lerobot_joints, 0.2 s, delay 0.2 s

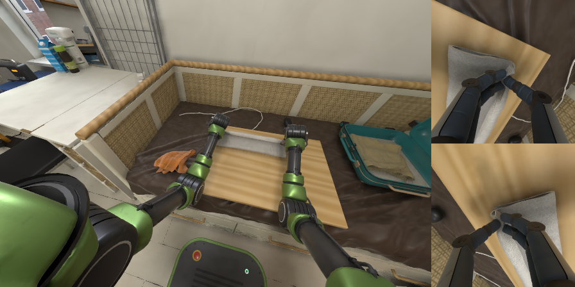R joints 0 34 78 -15 -58 -158, 785 -245 70, 29 -2 -96, -91 31 -28, 0, tips 0 -13 145, 12 4 146, -12 4 147. L joints -9 35 77 -21 -59 -152, 784 150 70, 29 1 -96, 92 27 28, 0, tips 0 9 144, 12 -3 146, -12 -3 146. Torso joints 237. Base. Head 14 48. Camera 111 19 719, 65 16 -74, 24 -97 0
{"right_j1.pos": -0.2, "right_j2.pos": 34.4, "right_j3.pos": 78.3, "right_j4.pos": -14.8, "right_j5.pos": -58.0, "right_j6.pos": -158.4, "right_grip.pos": 0, "right_thumb_x.pos": 0.0, "right_thumb_y.pos": -12.6, "right_thumb_z.pos": 144.8, "right_index_x.pos": 11.5, "right_index_y.pos": 3.7, "right_index_z.pos": 146.2, "right_middle_x.pos": -11.5, "right_middle_y.pos": 4.0, "right_middle_z.pos": 146.7, "left_j1.pos": -9.1, "left_j2.pos": 35.2, "left_j3.pos": 77.0, "left_j4.pos": -21.0, "left_j5.pos": -59.0, "left_j6.pos": -151.6, "left_grip.pos": 0, "left_thumb_x.pos": 0.0, "left_thumb_y.pos": 8.9, "left_thumb_z.pos": 144.0, "left_index_x.pos": 11.5, "left_index_y.pos": -2.7, "left_index_z.pos": 146.2, "left_middle_x.pos": -11.5, "left_middle_y.pos": -3.0, "left_middle_z.pos": 146.0, "t1.pos": 236.8, "forward.pos": 0.0, "left.pos": 0.0, "turn_left.pos": 0.0, "pan.pos": 13.9, "tilt.pos": 47.9}

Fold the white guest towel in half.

{"right_j1.pos": 0.2, "right_j2.pos": 32.5, "right_j3.pos": 82.0, "right_j4.pos": -13.3, "right_j5.pos": -62.4, "right_j6.pos": -159.8, "right_grip.pos": 0, "right_thumb_x.pos": 0.0, "right_thumb_y.pos": 16.3, "right_thumb_z.pos": 128.3, "right_index_x.pos": 11.5, "right_index_y.pos": -18.5, "right_index_z.pos": 134.1, "right_middle_x.pos": -11.5, "right_middle_y.pos": -17.9, "right_middle_z.pos": 134.1, "left_j1.pos": -9.0, "left_j2.pos": 33.6, "left_j3.pos": 80.3, "left_j4.pos": -19.0, "left_j5.pos": -63.1, "left_j6.pos": -153.2, "left_grip.pos": 0, "left_thumb_x.pos": 0.0, "left_thumb_y.pos": -17.0, "left_thumb_z.pos": 129.0, "left_index_x.pos": 11.5, "left_index_y.pos": 19.4, "left_index_z.pos": 133.8, "left_middle_x.pos": -11.5, "left_middle_y.pos": 18.7, "left_middle_z.pos": 133.8, "t1.pos": 236.8, "forward.pos": 0.1, "left.pos": -0.1, "turn_left.pos": 0.0, "pan.pos": 13.8, "tilt.pos": 47.9}
